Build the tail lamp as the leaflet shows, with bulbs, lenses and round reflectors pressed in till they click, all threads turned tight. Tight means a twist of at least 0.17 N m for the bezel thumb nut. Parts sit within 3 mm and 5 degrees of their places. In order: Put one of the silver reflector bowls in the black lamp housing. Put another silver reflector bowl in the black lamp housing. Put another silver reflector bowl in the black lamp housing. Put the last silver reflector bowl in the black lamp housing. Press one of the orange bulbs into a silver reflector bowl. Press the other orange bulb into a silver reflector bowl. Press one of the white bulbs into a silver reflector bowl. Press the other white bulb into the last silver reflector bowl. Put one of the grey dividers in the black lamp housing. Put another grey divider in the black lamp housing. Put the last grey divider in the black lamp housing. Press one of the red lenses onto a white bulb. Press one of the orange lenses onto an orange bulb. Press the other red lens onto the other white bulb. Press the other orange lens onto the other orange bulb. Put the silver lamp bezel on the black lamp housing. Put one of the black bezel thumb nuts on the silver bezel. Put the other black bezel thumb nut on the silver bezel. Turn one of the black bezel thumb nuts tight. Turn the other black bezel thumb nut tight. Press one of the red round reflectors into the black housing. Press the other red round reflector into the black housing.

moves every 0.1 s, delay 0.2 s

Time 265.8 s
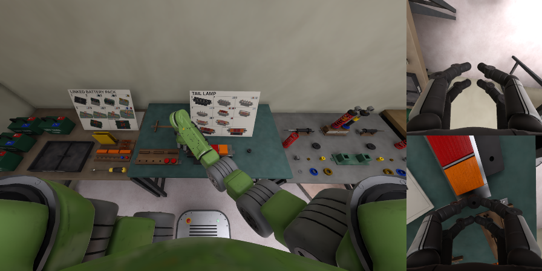C557 R473686354501600500466500406020t519482646i518518646m482508642r482493642e517623291 L352672249485599500514503401010t518513646i518487646m482487646r482513646e438626246 E500557

R502504499
R501504499
R501504499
R501501499
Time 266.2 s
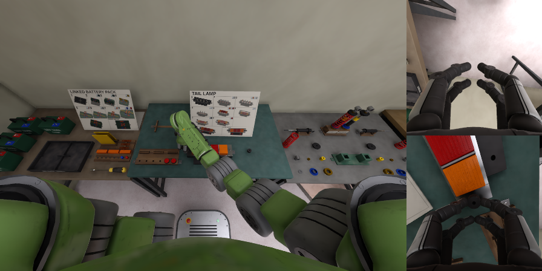C557 R473688354501600500466500406020t519482646i518518646m482508642r482493642e517623291 L352672249485599500514503401010t518513646i518487646m482487646r482513646e438626246 E500557

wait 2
Rt500507498i500491497r500501500
R501499499t500502499i500497499
R501498499t500499500i500501500m500501500r500499500
R501497499t500499500i500501500m500502500
R501496499t500498500i500502500m500503500r500498500
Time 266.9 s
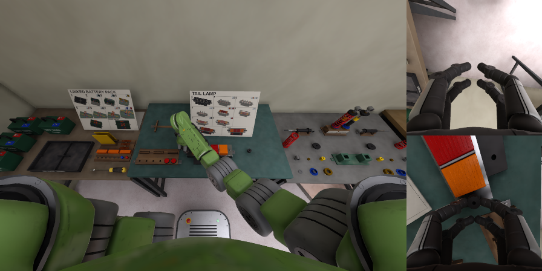C557 R473689354501600500466500406021t519481646i518518646m482508642r482493643e517623291 L352672249485599500514503401010t518513646i518487646m482487646r482513646e438626246 E500557

R502492499500501500500t500498500i500502500m500503500r500497500
R508485499500505500500t500494500i500506500m500509501r500491501
R516479499500510500500m500512503r500487503
R533483500500517500500m500512503r500487503
